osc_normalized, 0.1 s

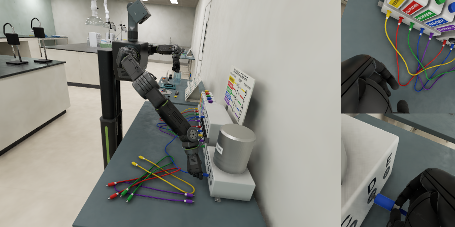R 519 -559 36, 40 19 -90, -1 -98 -21, 0, tips 15 31 91, 16 44 92, 5 38 53, -9 36 47, -18 35 43. L 329 240 367, -27 -91 -32, -43 -18 88, 10, tips 15 -23 91, 14 -56 92, 5 -36 62, -9 -34 55, -18 -33 50. Base. Camera 364 -1207 628, -2 91 -41, 99 6 9

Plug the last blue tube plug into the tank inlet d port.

[0.000, -0.003, 0.000, 0.000, 0.000, 0.000, 0.99, -0.002, 0.007, -0.006, -0.001, -0.006, -0.009, 0.000, 0.000, 0.000, 0.000, 0.000, 0.000, 0.000, 0.000, 0.000, -0.002, -0.001, 0.001, 0.000, 0.000, 0.000, 0.74, 0.000, 0.000, 0.000, 0.000, 0.000, 0.000, 0.000, 0.000, 0.000, 0.000, 0.000, 0.000, 0.000, 0.000, 0.000, 0.000, 0.000, 0.000]
